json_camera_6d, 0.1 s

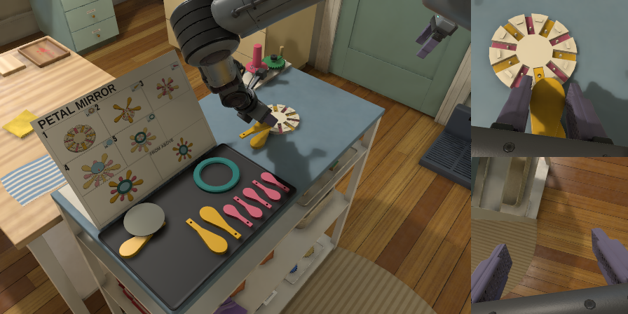R 638 -378 1338, -36 60 71, 30 -65 70, 94. L 95 -118 1171, 50 25 83, 63 56 -54, 41. Base. Camera 813, 0 -71 -71
{"right": {"position": [0.638, -0.378, 1.338], "rotation": [-0.884, -0.463, -0.058, 0.296, -0.652, 0.699], "gripper": 0.094}, "left": {"position": [0.095, -0.118, 1.171], "rotation": [0.595, -0.794, -0.125, 0.628, 0.556, -0.545], "gripper": 0.041}, "base": [0.000, 0.000, 0.000]}

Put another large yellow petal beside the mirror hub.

{"right": {"position": [0.638, -0.378, 1.338], "rotation": [-0.884, -0.464, -0.059, 0.295, -0.651, 0.699], "gripper": 0.094}, "left": {"position": [0.121, -0.144, 1.201], "rotation": [0.661, -0.727, -0.188, 0.501, 0.614, -0.609], "gripper": 0.031}, "base": [0.000, 0.000, 0.000]}
